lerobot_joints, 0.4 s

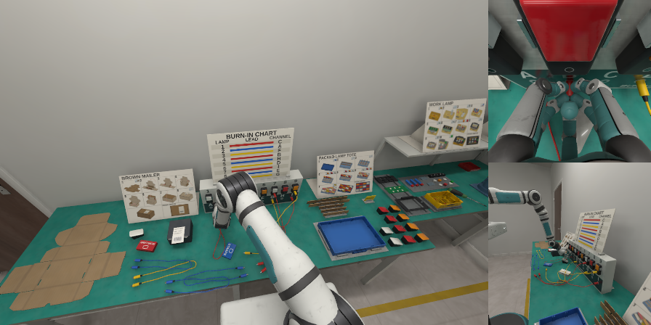R joints -23 70 92 34 -33 131, 714 203 64, 75 0 -66, -54 -58 -61, 16, tips 0 -16 147, 16 -5 147, 3 10 143, 12 -17 93, -10 0 144. Torso joints 834. Base. Camera 24 175 1010, 76 -12 -64, -16 -99 0
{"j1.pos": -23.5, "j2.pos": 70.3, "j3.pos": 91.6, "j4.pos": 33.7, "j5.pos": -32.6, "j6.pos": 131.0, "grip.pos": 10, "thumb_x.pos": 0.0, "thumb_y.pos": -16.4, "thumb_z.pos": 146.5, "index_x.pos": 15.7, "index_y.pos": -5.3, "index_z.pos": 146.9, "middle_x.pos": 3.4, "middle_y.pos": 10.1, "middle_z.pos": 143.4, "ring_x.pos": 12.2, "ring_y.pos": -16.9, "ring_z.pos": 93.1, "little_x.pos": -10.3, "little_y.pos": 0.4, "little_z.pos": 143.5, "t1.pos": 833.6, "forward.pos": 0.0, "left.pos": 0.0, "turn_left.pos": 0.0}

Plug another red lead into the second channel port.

{"j1.pos": -23.7, "j2.pos": 70.7, "j3.pos": 92.4, "j4.pos": 32.7, "j5.pos": -34.4, "j6.pos": 132.5, "grip.pos": 7, "thumb_x.pos": 0.0, "thumb_y.pos": -16.4, "thumb_z.pos": 146.2, "index_x.pos": 16.3, "index_y.pos": -4.9, "index_z.pos": 146.8, "middle_x.pos": -1.9, "middle_y.pos": -2.9, "middle_z.pos": 135.4, "ring_x.pos": 12.7, "ring_y.pos": -17.4, "ring_z.pos": 93.4, "little_x.pos": 3.9, "little_y.pos": 2.3, "little_z.pos": 135.0, "t1.pos": 833.5, "forward.pos": 0.5, "left.pos": 0.0, "turn_left.pos": 0.0}
